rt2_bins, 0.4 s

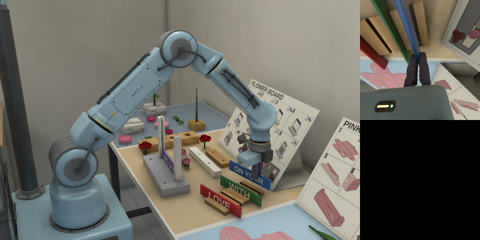R 602 -86 78, 0 0 -100, 97 24 0, 5. Base. Camera -44 -934 663, 38 85 -36, 91 -41 -1

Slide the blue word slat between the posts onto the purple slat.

0 95 160 180 128 127 114 255 128 128 128
